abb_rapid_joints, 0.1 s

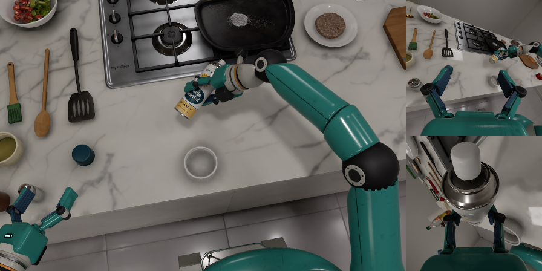R joints -19 48 66 22 50 34, 627 83 121, 20 66 -73, -41 -62 -67, 51. L joints 56 -15 113 63 69 95, 390 406 281, 86 -37 -36, -23 -90 38, 96. Torso joints 503. Camera 200 142 954, 35 -6 -94, -17 -98 0
T_ROB_R: MoveAbsJ [-18.8,48.1,65.6,21.9,49.5,34.1], vmax, fine, tool0;
T_ROB_R: g_MoveTo 51.0;
T_ROB_L: MoveAbsJ [56.2,-15.4,113.0,63.4,69.5,95.0], vmax, fine, tool0;
T_ROB_L: g_MoveTo 96.0;
Set_torso [502.5];

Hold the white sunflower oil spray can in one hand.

T_ROB_R: MoveAbsJ [-18.8,47.1,66.9,23.3,49.5,23.7], vmax, fine, tool0;
T_ROB_R: g_MoveTo 41.4;
